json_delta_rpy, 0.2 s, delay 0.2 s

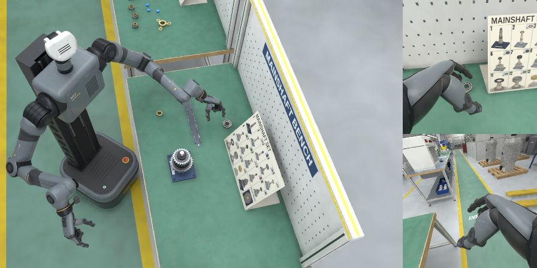R 514 -501 243, 62 25 -74, 29 -95 -8, 48, tips 17 2 124, 28 90 125, 6 44 75, -13 40 66. L 650 372 141, 42 -35 -84, -56 -83 6, 45, tips 17 -4 124, 27 -89 126, 6 -44 75, -13 -40 67. Base. Camera 1061 -663 1922, -21 44 -87, 85 52 6

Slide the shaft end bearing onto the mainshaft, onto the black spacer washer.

{"left": {"position": {"x": 3.6, "y": 28.6, "z": -28.0}, "rotation": {"roll": -0.2, "pitch": -0.3, "yaw": 3.2}, "grip": 0.48}}
